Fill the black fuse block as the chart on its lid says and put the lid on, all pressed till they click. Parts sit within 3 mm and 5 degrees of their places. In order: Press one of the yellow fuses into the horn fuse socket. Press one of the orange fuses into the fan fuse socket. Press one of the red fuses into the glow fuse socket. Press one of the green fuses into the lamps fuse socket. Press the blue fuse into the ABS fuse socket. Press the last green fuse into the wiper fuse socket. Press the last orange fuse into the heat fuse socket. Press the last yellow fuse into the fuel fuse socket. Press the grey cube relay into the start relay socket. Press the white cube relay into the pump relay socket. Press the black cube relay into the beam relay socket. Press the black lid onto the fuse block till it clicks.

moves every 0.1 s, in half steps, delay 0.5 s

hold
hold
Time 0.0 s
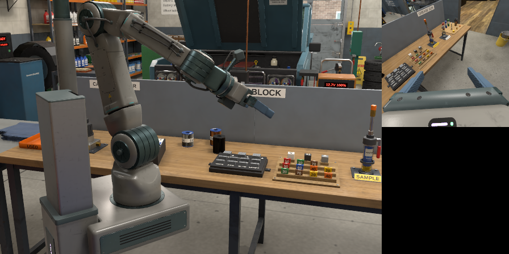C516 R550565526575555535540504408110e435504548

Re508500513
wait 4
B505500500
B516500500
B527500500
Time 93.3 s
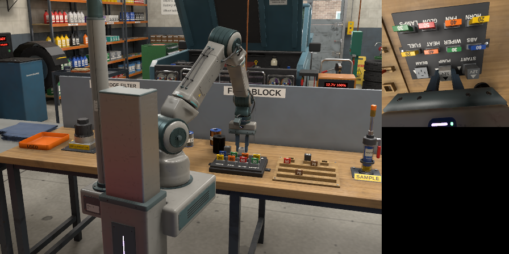C516 R555643666500600502405500531027e531524607

hold
hold
hold
R501486498
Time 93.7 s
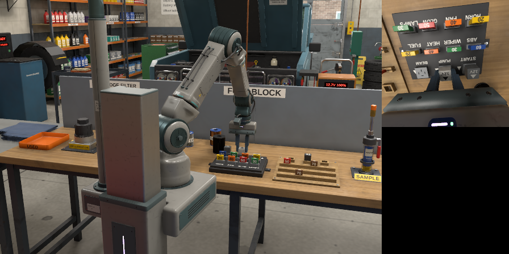C516 R555643666500600501405500531027e530524607

R501458498
R515442495497514501500
R536444493493540503500
R553460492488560507500
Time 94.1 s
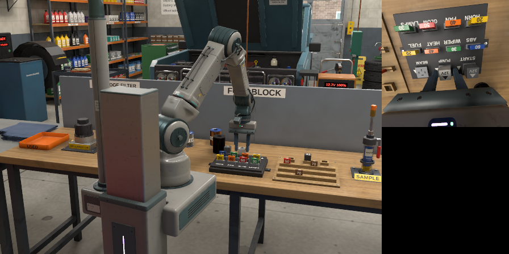C516 R555643666500600500405500530038e530524607

R559478491487568508500
R557492490489570509500e531528511
R554498490492570509500e535530509
R552500491492570509500
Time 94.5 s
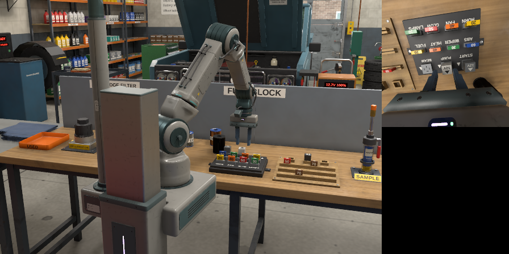C516 R556636665500600499406500534038e528521604

R548500496492570512500
R544500498494568513500
R545502496498568513500
R544500498501570513500
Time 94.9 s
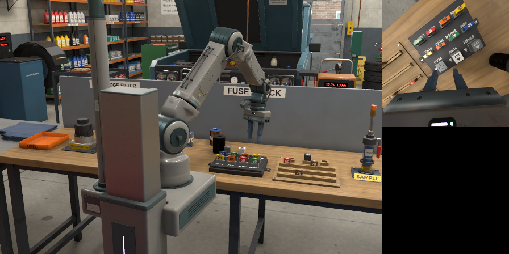C516 R569630663490599493436499577038e531524606

R544500498501570513500
R545500501501570513500
R545500501504570512500
R545498501507570512500
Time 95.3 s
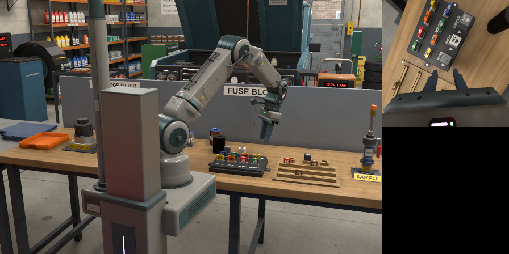C516 R579630662478598496481500598038e538531608

R548500500508570510500
R549502501509570511500
R551502502511570509500
R555502500512570508500
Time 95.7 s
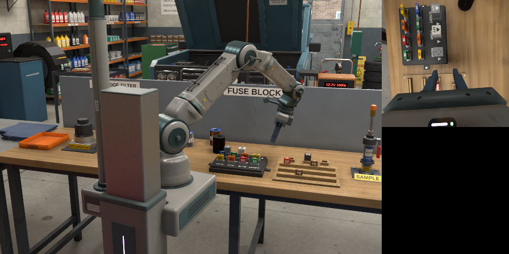C516 R589630662470595510532500595038e544536606

R557502501513568506500
R560506499512568503500e508494474
R563508499513570502500
R567514496514570500500
